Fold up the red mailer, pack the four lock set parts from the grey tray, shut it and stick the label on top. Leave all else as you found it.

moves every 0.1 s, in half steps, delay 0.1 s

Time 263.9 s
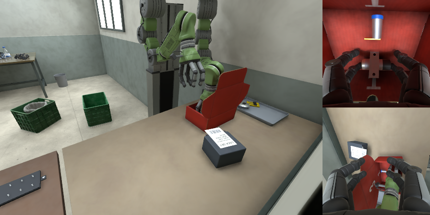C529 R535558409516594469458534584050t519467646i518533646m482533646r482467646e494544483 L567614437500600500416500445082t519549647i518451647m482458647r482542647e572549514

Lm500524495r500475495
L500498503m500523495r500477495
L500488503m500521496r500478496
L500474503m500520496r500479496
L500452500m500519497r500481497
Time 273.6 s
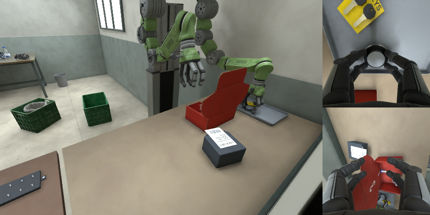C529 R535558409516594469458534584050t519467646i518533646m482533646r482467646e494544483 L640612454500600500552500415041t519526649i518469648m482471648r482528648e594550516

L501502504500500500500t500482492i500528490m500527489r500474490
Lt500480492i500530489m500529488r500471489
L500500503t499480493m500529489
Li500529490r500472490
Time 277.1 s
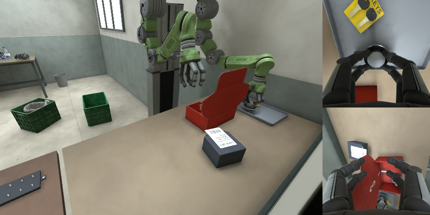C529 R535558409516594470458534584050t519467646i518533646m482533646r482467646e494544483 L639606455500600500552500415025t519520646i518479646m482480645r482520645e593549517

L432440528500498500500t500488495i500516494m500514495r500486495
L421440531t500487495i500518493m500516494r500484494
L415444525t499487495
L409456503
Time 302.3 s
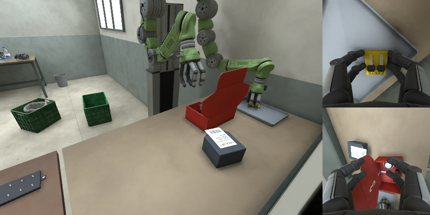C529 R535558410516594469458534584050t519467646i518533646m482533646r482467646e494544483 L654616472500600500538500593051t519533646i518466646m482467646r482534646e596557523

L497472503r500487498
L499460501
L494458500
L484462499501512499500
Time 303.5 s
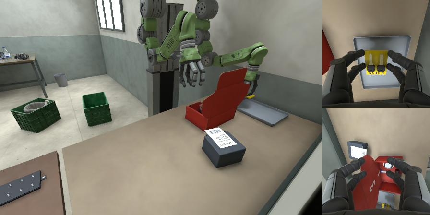C529 R535558410516594469458534584050t519467646i518533646m482533646r482467646e494544483 L634594469503600501590497543051t519533646i518466646m482467646r482534646e586555526

L429476474504580501500
L431486464506580500500
L429492457506580500500
L431496456504580501500
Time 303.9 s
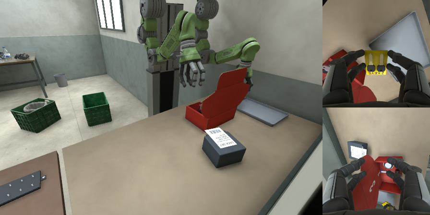C529 R535558410516594469458534584050t519467646i518533646m482533646r482467646e494544483 L620589464505600502599496486051t519533646i518466646m482467646r482534646e582551527

L431496456504578501500
L432496457504576501500
L432496457504572501500
Re500502500 L435502460503552503500e490480476
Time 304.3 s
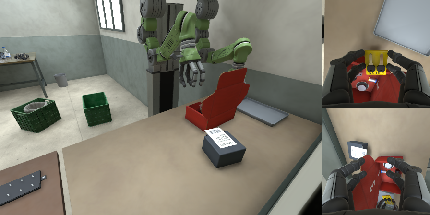C529 R535558409516594469458534584050t519467646i518533646m482533646r482467646e494544483 L605588454506600504575498434051t519533646i518466646m482467646r482534646e580548523

L439510462501530501500
L442520464500512500500
L446532469499504501500
L465544479
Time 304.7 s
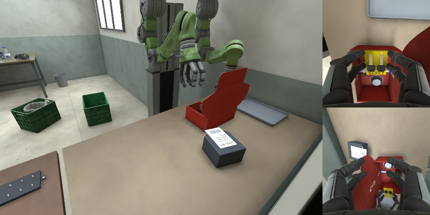C529 R535558409516594469458534584050t519467646i518533646m482533646r482467646e494544483 L592591446507600505555500416051t519533646i518466646m482467646r482534646e577546517

L484556493
L499562501
L503562503
L503556503
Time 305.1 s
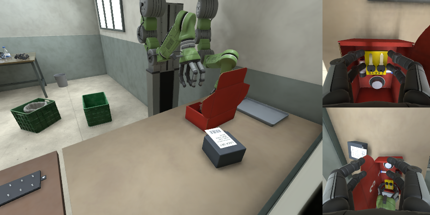C529 R535558409516594469458534584050t519467646i518533646m482533646r482467646e494544483 L588604442506600504554501416051t519533646i518466646m482467646r482534646e576551516

L501546501
L501532501
L501520501497500503500
L500518503
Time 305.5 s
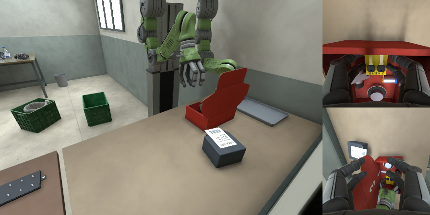C529 R535558409516594469458534584050t519467646i518533646m482533646r482467646e494544483 L588612442506600504554500416051t519533646i518466646m482467646r482534646e576553516

L500516503497500503500
L499512504t500497500i500508499m500509499
Lt500498501i500506500m500506500r500492500
Lt500504502i500493502m500498502r500501502
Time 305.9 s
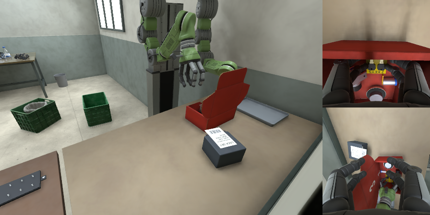C529 R535558410516594469458534584050t519467646i518533646m482533646r482467646e494544483 L588614442504600502555499416031t519525644i518478644m482473645r482529645e577553517

Li500492502m500497502
Lm500497502r500501502
L500500500500500500500m500497502r500501502
Lm500496502
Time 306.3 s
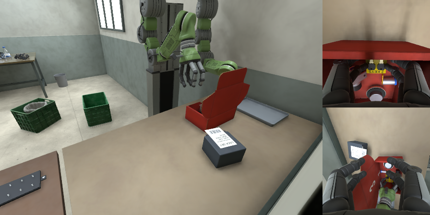C529 R535558410516594469458534584050t519467646i518533646m482533646r482467646e494544483 L588614442503600501555499416041t519528646i518472646m482472646r482528646e577553517

hold
L499502504
Lr500499499
L499498504
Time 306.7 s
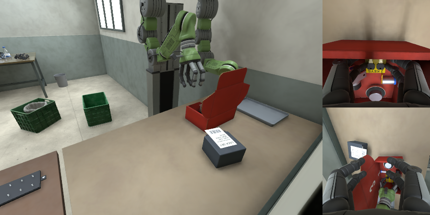C529 R535558409516594470458534584050t519467646i518533646m482533646r482467646e494544483 L588614441503600501555499416041t519529646i518471646m482469647r482530647e577553517

L499486504m500501500
L499470501
L500448500m500502499
L500430500
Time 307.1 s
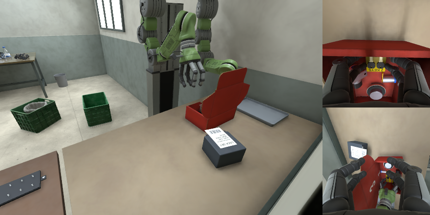C529 R535558409516594469458534584050t519467646i518533646m482533646r482467646e494544483 L588610442503600501555499416042t519529646i518471646m482469647r482529647e577552517

L499414501
L499412501
L500428503
L500452503
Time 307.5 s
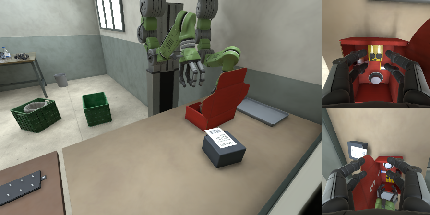C529 R535558410516594470458534584050t519467646i518533646m482533646r482467646e494544483 L588593441503600501555499416042t519529646i518471646m482471647r482529646e577547515

L499476501
hold
hold
hold
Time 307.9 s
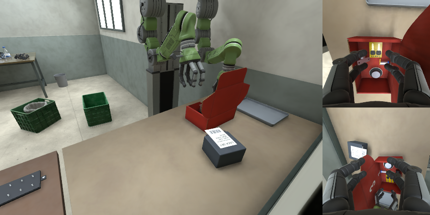C529 R535558409516594469458534584050t519467646i518533646m482533646r482467646e494544483 L588588441503600501555499416042t519529646i518471646m482471647r482529646e577546515

R504514518504498499500t500503500i500496500m500497500r500504500 L486502520493500501500e494526528
R511532537510496496500t500509500i500491500m500491500r500509500 L470504541483500503500e490536564
R520548557517494494500t500511500i500488500m500488500r500512500 L456508561476500504500
R525556571520492494500t500502500i500497500m500497500r500503500 L447506566472498506500
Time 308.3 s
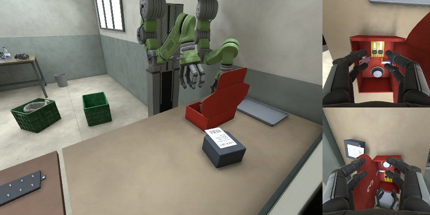C529 R536561413517595473457532584044t519470646i518530646m482530646r482470646e493546484 L585589445503600496555495416042t519529646i518471646m482471647r482529646e576550521

R527566575521490493500t500507498i500489497m500489497r500511497 L447518566472498506500
R527570575523490492500t500503500i500497500m500497500r500503500 L455528556475500506500
R528570571523490492500t500505499i500493498m500493498r500507498 L469542537483500503500
R524568564520490492500t500499502i500502502m500502502r500498502 L483552517492500500500
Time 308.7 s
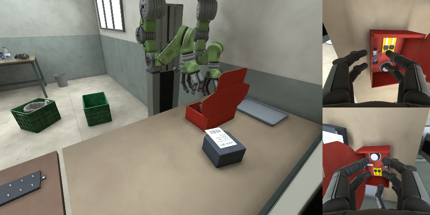C529 R542574428523597489453521586025t519478645i518519645m482520645r482480645e490551491 L574592457500597476556480419042t519529646i518471646m482471647r482529646e574557545

R520562548516494493500t500501500i500498500m500498500r500502500 L490558507494500497500
R514552531510496496500t500507498i500490497m500490497r500510497 L491558506496498499500
R511548517t500501500i500501500m500501500r500499500 L493546504
R508546511i500504501m500504501r500496501 L496530504499500499500
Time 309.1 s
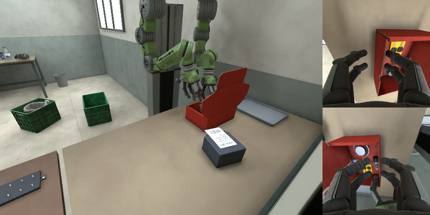C529 R546588439527596501449514585020t519481646i518517645m482517645r482483645e486556496 L572604460501596471556476421042t519529646i518471646m482471647r482529646e574559553

R507546507 L497520503
R506546506 L496520504
R506542506 L497518503
R506534506t500499500 L497518503
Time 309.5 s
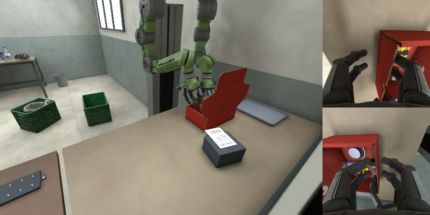C529 R548599441527596502449513585025t519480646i518520646m482521646r482479646e484559498 L571610460502596471556475421042t519529646i518471646m482471647r482529646e575560555

R503520503
L500504503
hold
hold
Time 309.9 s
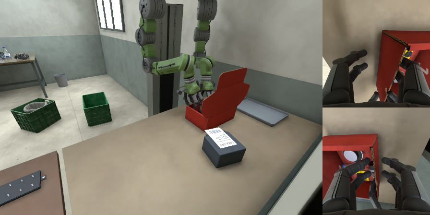C529 R549603441528596501449513585026t519479646i518521646m482521646r482479646e484559498 L571612460502596470556475421042t519529646i518471646m482471647r482528646e575560555

R500500500t500502500i500498500m500498500r500502500 L501500499
Rt500504500i500496500m500496500r500504500 L503500497
Rt500504500 L501500496r500501501
R501500501t500504500i500496500m500496500r500504500 L501500496r500502501
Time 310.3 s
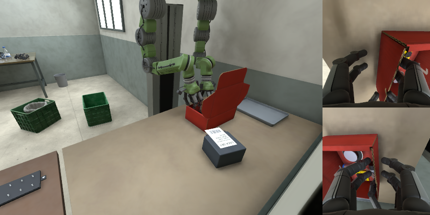C529 R549603441528596501449514585020t519482646i518518646m482518646r482482646e484559498 L571612460502596470556475421042t519529646i518471646m482471647r482527646e575560555

Rt500504500i500496500m500496500r500504500 L503500494
R500500500t500504500i500496500m500496500r500504500 L504500496r500503501
Rt500504500i500496500m500496500r500504500 L504500496
Rt500504500i500496500m500496500r500504500 L503500497
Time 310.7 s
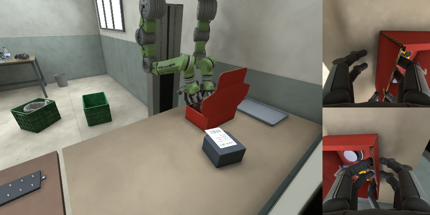C529 R549603441528596501449514585012t519486646i518514646m482514646r482486646e484559498 L572612459502596470556475421042t519529646i518471646m482471647r482528647e575560554

Rt500504500i500496500m500496500r500504500 L501500496
Rt500504500i500496500m500496500r500504500 L501500496
Rt500504500i500496500m500496500r500504500
Rt500504500i500496500m500496500r500504500 Lr500502500
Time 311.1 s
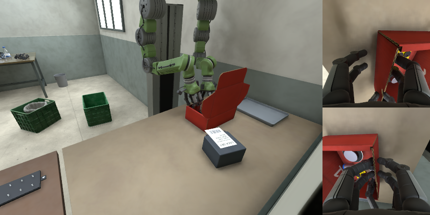C529 R549603441528596501449514585002t519491647i518509646m482509646r482491646e484559498 L572612458502596470556475421042t519529646i518471646m482471647r482529647e574560553

Rt500499500i500496500m500496500r500504500
Rt500501500i500499500m500499500r500502500
Rt500510495i500487494m500487494r500512494 L501496501t500501500i500499500m500499500r500503500
Rt500520490i500475486m500476486r500525486 L503476503
Rt500525485i500467478m500467478r500533478 L507454504r500501500
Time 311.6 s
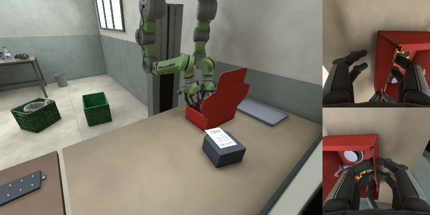C529 R549603441528596501449514585000t519493646i518507646m482507646r482493646e484559498 L572611458502596471556475421042t519529646i518471646m482471647r482531647e574560553

L510432507r500499500
R500498503t500523486r500531479 L510420507
R506498506m500469480 L514414503499500499500
R513498510 L518410496499500496500r500499500
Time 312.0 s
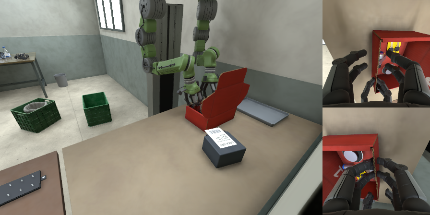C529 R549603441527596501449513585000t519494646i518506646m482507646r482494646e484559498 L574597459501595470556474421043t519530646i518470646m482470647r482531647e574559552

R516498513 L527398487500500492500
R518498513 L535386476500498486500
R517498511 L540378469499498484500
R517498511 L541378468499498484500
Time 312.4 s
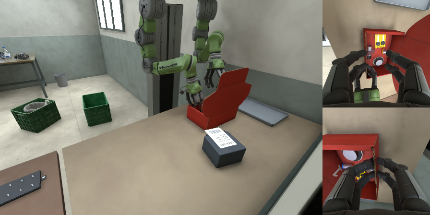C529 R553603443527596501449513585000t519494646i518507646m482506645r482494646e484559497 L582572454510595469554469422043t519530646i518470646m482470647r482530647e574552540

R517498511 L540386469499500484500
R518498513e501502499 L535398473500500486500e503422458
R517498514e501504499 L524422482500498489500e501430476
R517498514e501504499 L516448490499498493500e500454486
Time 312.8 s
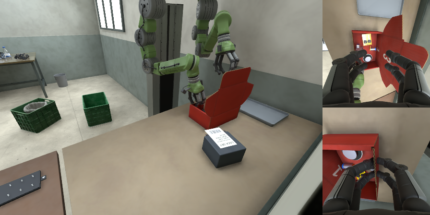C529 R556603445527596501449513585000t519494646i518507646m482506645r482493646e485560496 L589551448519593469551464422043t519530646i518470646m482470647r482530647e575537530

R510498510 L508474497499500496500
hold
hold
hold
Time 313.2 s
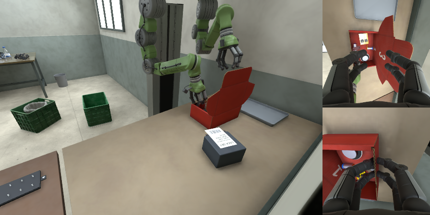C529 R558603446527596501449513585000t519494646i518507646m482506645r482493646e485560496 L591548448520593469550463422043t519530646i518470646m482470647r482530647e575535529

L503480492499502499500t500498500i500502500m500503500r500497500
L510458479499504499500t500495500i500504500m500505500r500495500
Re500502500 L518444465500506500500i500504500r500495500e509464449
Re500504500 L526444452t500495500i500504500m500505500r500495500e513462436
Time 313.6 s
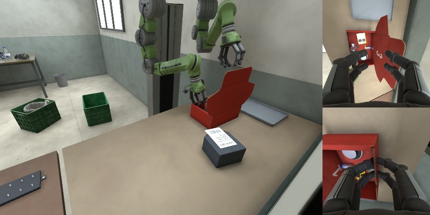C529 R557603446527596501449513585000t519494646i518507646m482506645r482493646e485560496 L593541443520593469548463421036t519526646i518473646m482474647r482526647e575530523

L536460439499504501500t500495500i500504500m500505500r500495500
L537486435i500504500m500505500r500495500
L531506446499500499500t500496500i500504500m500505500r500495500
L521518465t500496500i500504500m500505500r500495500
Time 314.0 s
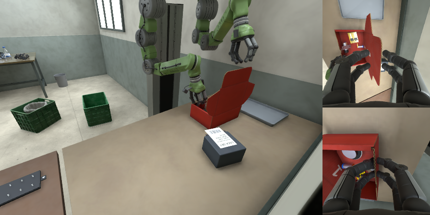C529 R557603446527596501449513585000t519494646i518507646m482506645r482493646e485561496 L599536431519593469547463420028t519521646i518477646m482479647r482521647e578526512

L511526483t500496500i500504500m500505500r500495500
L504530493t500496500i500504500m500505500r500495500
L501528499t500496500i500504500m500505500r500495500
L501526501t500496500i500504500m500505500r500495500
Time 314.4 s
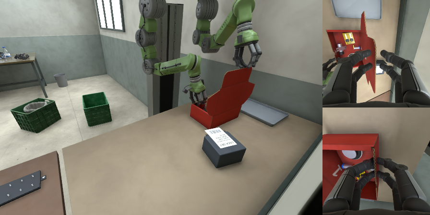C529 R557603446527596501449513585000t519494646i518507646m482506645r482493646e485561496 L602543427519593468547463420017t519515646i518482646m482485647r482515647e579530508

L501516501t500496500i500504500m500505500r500495500
L499506501t500496500i500504500m500505500r500495500
Lt500496500i500504500m500505500r500495500
Lt500496500i500504500m500505500r500494500
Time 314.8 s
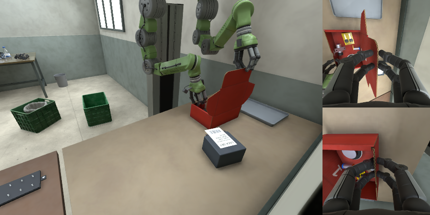C529 R557603446527596501449513585000t519494646i518507646m482506645r482493646e485561496 L602545427519593468547463420009t519511646i518486646m482490647r482510647e579532509

Lt500496501i500504501m500503500r500494500
L497498506t500498500i500504500m500500499r500499499
L491500520496500499500t500501500i500505500m500500499
L482502535493500496500t500499499i500501499m500503499r500497498
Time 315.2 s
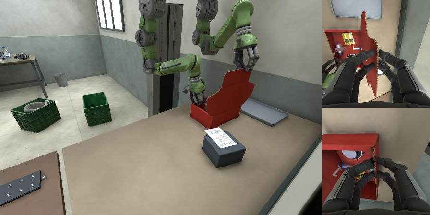C529 R557603446527596501449513585000t519494646i518507646m482506645r482493646e485561496 L601545428520593468547462420002t519508647i518490647m482490647r482508648e579532509

L473504547486500491500t500488495i500514494m500516493r500482492
L470508552480500489500t500478489i500526485m500529484r500468482
L472512551473500484500t500473484i500535477m500537475r500461474
L474514545468500482500m500537475
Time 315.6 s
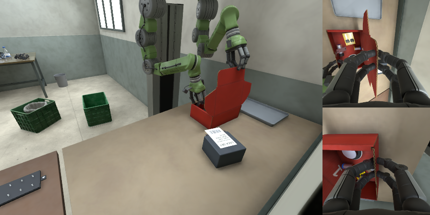C529 R557603446527596501449513585000t519494646i518507646m482506645r482494646e485561496 L596546437526587457544450425000t519506646i518492646m482493646r482506646e576539521

L479516538466500480500
L482520532469500483500
L486524525472500483500
L489528520473500484500
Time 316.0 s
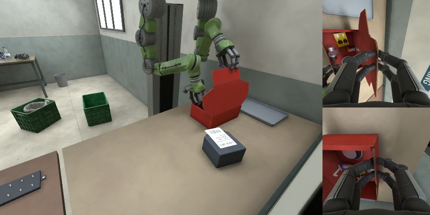C529 R557603446528596501449513585000t519494646i518507646m482506645r482494646e485561496 L592549444538568437535427441000t519506646i518493645m482493646r482506647e574553545

Re497488503 L494538514473500484500e510516550
Rt500522487m500470481r500532478e497490503 L499546507472500483500e522512585
L501552501472500483500
L501554499476500487500
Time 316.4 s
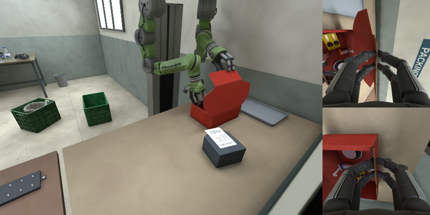C529 R557603446528596501449514585000t519494646i518507646m482506645r482494646e485559496 L591554446544551426526414456000t519505646i518493645m482493646r482506646e577556557

L504550496482500490500
L504544496486500491500m500537473r500465476
L501530496
L501518499t500478487i500535476r500466477
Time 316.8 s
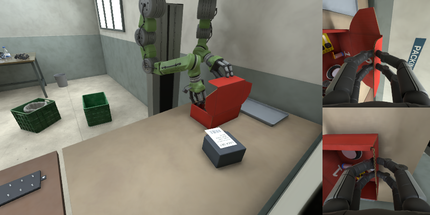C529 R557603446527596501449513585000t519494646i518507646m482506645r482494646e485559496 L591561446547537420519407469000t519504645i518492647m482492647r482504646e581556568

L501512499503500500500
hold
hold
Rt500517491i500475485m500477487r500525485 L504492493513498507500t500483491i500528483m500530481r500473484
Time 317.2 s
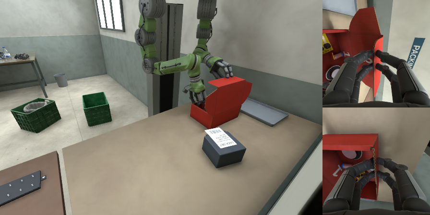C529 R557603446527596501449513585000t519494646i518507646m482506645r482494646e485559496 L591561446547536420518407469000t519504645i518492646m482492647r482505646e581556568

Rt500506497i500491496m500492496r500509496 L510472487524498513500t500494497i500511495m500511495r500490496
Rt500499500i500501500m500501500r500499500 L511460483531500517500t500501500i500499500m500499500r500501500
Rt500499500i500501500m500501500r500499500 L513456482534500520500t500501500i500499500m500499500
R501506504497502500500t500498500i500501500m500501500r500499500 L513456482538500521500t500502500i500499500m500499500r500502500
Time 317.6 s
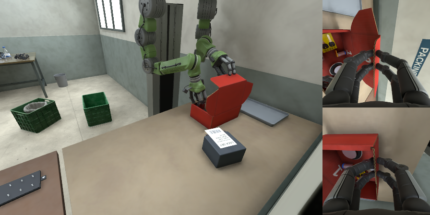C529 R557603446528596501449514585001t519492646i518509646m482508646r482491646e485559496 L593555443542555428528417452001t518506645i518489647m482490648r482506646e576556555

R506512509494504497500t500498500i500501500m500502500r500499500 L518458487538500521500t500502500i500498500m500498500r500502500
R507514510493506496500t500494500i500505500m500505500r500495500 L542470514528500517500t500506500i500495499m500494499r500507500
R507514510493506496500t500491500i500508500m500509500r500490500 L568486543520500511500t500512500i500489499m500490499r500513500
R506514511492506497500i500508500r500492500 L582498554516500510500t500513501m500490499r500513500
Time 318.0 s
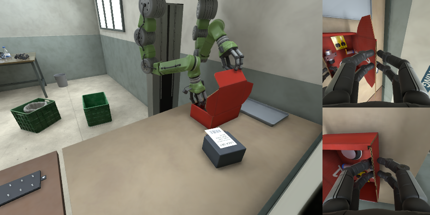C529 R559605447529596497452518586007t519488646i518511646m482511646r482489646e483560498 L599550444535573441537432437007t518510646i518487647m482487647r482510646e574552541

R506514511493506499500t500496500 L585506548514500511500i500493500
R504514510496504499500 L576524520511504531500
R503512506 L566538490507508550500
R501512501 L559544475505510557500t500501500
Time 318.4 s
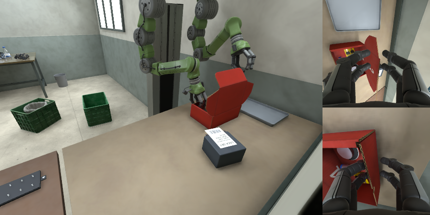C529 R560608449530595492455522587020t519482646i518518646m482518646r482482647e480560499 L616554450514584447549447430027t518521646i518478646m482478646r482521646e578549535

R501512501 L554544472506508551500
R501512504 L538534479504506538500
R500510506 L524520490503504525500
R499504504 L510508499
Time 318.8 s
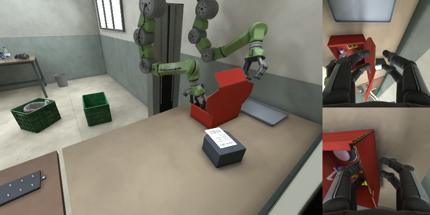C529 R561611449530595492455521587020t519482646i518518646m482518646r482482646e479560499 L625562445486585450558466426028t518522646i518478646m482478646r482522646e589547526

R497500500 L500500503500500503500
R500500497 L496498501
R501500496
R503500494
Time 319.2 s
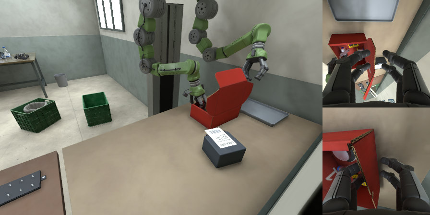C529 R561611449530595492455522587020t519482646i518518646m482518646r482483646e480560499 L625562445484585450558467426028t518522646i518478646m482478646r482522646e589547526

R503500494
R501500496
R500500497r500498501
hold
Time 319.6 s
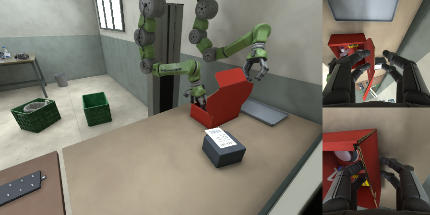C529 R561611448530595492455522587020t519482646i518518646m482518646r482483646e481560499 L625562445484585450558467426028t518522646i518478646m482478646r482522646e589547525

R500500500r500497501
hold
Rr500497501
hold
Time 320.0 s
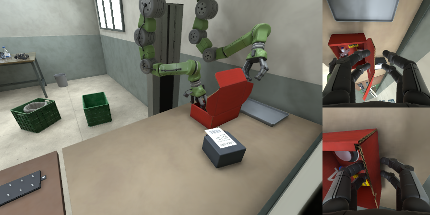C529 R561611448530595492455522587020t519482646i518518646m482518646r482483646e481560498 L625562445485585450558467426028t518522646i518478646m482478646r482522646e589547525

Rr500497502
R496494501t500496500i500504500m500504500r500492501
R494480503r500491501
R492466500r500494500
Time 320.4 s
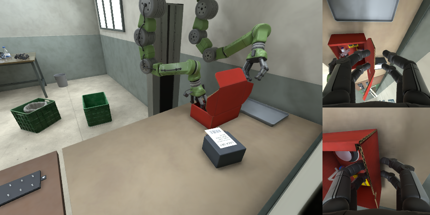C529 R561611448530595492455522587023t519480646i518519646m482519646r482479647e481560499 L625562445485585450558467426028t518522646i518478646m482478646r482522646e589547525

R489456500501498501500r500500499
R483446497506498503500
R480432491508498503500
R477428483510498501500r500502500
